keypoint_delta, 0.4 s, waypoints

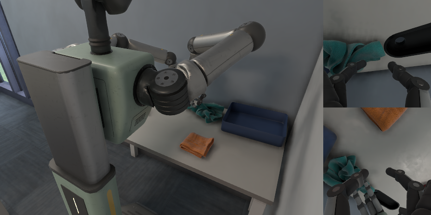R 163 570 979, 0 100 0, -97 0 -24, 33, tips 0 -26 145, 23 102 129, 0 25 146, -23 102 130. L 160 662 1181, 39 91 14, -50 8 86, 42, tips 0 31 145, 23 -102 129, 0 -29 147, -23 -102 129. Base. Camera 726, -1 52 85, 100 1 0

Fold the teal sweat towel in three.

R499500500505500502496501500t500500500i500500500m500500500r500501499 L504538500500499505506497498t500500500i500499500m500500500r500499500 B500500500
